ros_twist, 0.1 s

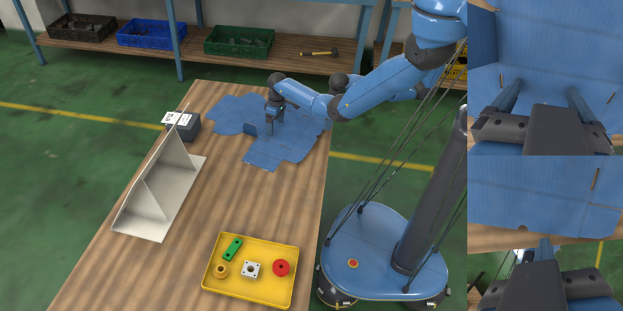R 361 -50 35, 6 0 -100, 35 -94 2, 0. L 567 31 15, 1 0 -100, 1 -100 0, 93. Base. Camera 30 1171 1027, 40 -61 -69, -85 -52 -4

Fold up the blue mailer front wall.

right_twist: {linear: {x: -0.009, y: -0.012, z: -0.074}, angular: {x: 0.06, y: -0.42, z: 0.04}}
right_gripper: {position: 0.000}
left_twist: {linear: {x: 0.000, y: 0.000, z: 0.000}, angular: {x: 0.00, y: 0.00, z: 0.00}}
left_gripper: {position: 0.094}
cmd_vel: {linear: {x: 0.000, y: 0.000}, angular: {z: 0.00}}
